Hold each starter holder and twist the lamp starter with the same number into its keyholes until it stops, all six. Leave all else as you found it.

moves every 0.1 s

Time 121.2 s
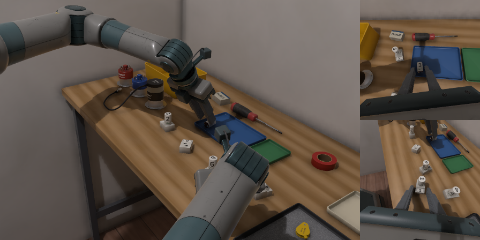C529 R521645422493576565599500511044e475599309 L521640502535586537572500430033e424573521

L502516503
L501512501501501499500
L500508500
L499504500
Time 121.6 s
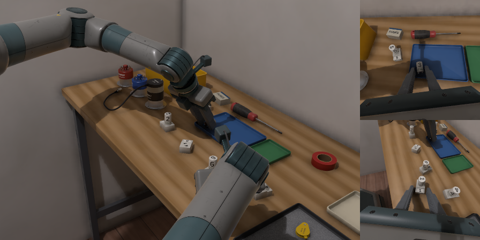C529 R521645422493576565599500511044e475599309 L521644503536586537571500430033e424574520

hold
hold
L499499499500500500467
hold
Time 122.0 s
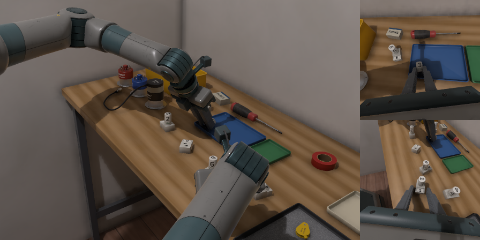C529 R521645422493576565599500511044e475599309 L521645503536586537571500430020e424575520

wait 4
R499495499 L499494497500502499500
R499490497 L499488495501504498500
R499480495 L498480490502509496500
R499471492500501502500 L497473485502514495500
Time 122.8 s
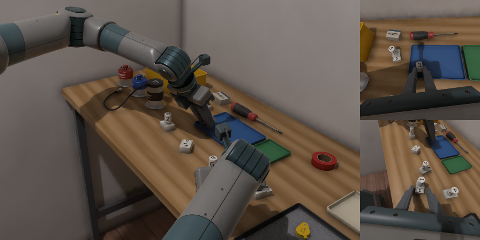C529 R521643422493576565599500511044e476598308 L521642502539585536568500427020e422574521

R500464491500503505500 L497471479503519493500
R501461490501504508500e505484499 L498471475503521493500
R501463490501505510500e504486500 L499473471504522492500
R501464489501506511500 L500474468503522492500
